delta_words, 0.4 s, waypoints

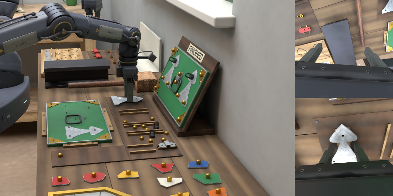R -64 569 1677, 0 100 0, 21 0 -98, 50. L -208 362 1903, 0 100 0, -13 0 -99, 110. Base. Camera 590, 0 32 95, 100 -1 0

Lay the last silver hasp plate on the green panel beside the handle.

R down 2 near 1 tipaway 0 L right 0 B500500500
